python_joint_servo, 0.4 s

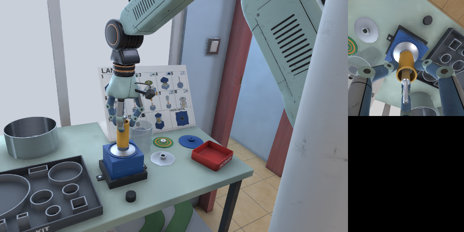R joints -19 28 91 -2 55 -72, 501 174 182, 0 0 -100, -4 100 0, 34, tips 0 -24 148, 22 13 147, -22 13 147. Torso joints 309. Camera -107 358 503, 79 -46 -41, -46 -88 10
arm.servo_j([-0.334, 0.495, 1.596, -0.036, 0.966, -1.262])
arm.gripper.move(0.034)
arm.move_thumb(0.000, -0.024, 0.148)
arm.move_index(0.022, 0.013, 0.147)
arm.move_middle(-0.022, 0.013, 0.147)
torso.move(0.309)

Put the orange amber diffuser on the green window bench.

arm.servo_j([-0.335, 0.481, 1.587, -0.035, 0.989, -1.263])
arm.gripper.move(0.018)
arm.move_thumb(0.000, -0.017, 0.145)
arm.move_index(0.014, 0.008, 0.143)
arm.move_middle(-0.013, 0.007, 0.143)
